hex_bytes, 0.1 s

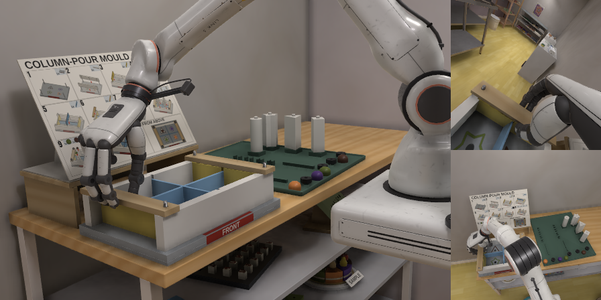R -223 317 981, 1 100 -2, -62 -1 -79, 38, tips 22 36 177, 34 96 179, 9 96 178, -14 61 79, -31 60 72. Base. Camera 426, -1 23 97, 100 4 0

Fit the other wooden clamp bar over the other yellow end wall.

800800800800800800B0B80080080080181D80080081D800800800800800800800800800800
